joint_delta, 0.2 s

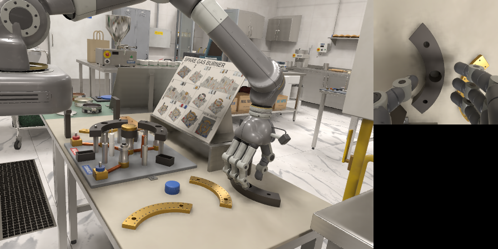R joints -13 64 -44 90 36 59 110, 621 -173 58, -4 0 -100, -100 -6 4, 60, tips 0 -43 176, 30 40 178, 0 40 178, -30 40 178. Torso joints 843. Base. Camera 66 -740 405, 49 83 -27, 87 -49 8

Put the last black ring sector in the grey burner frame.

R507519511495518483498499t500500500i500500500m500500500r500500500 B500500500
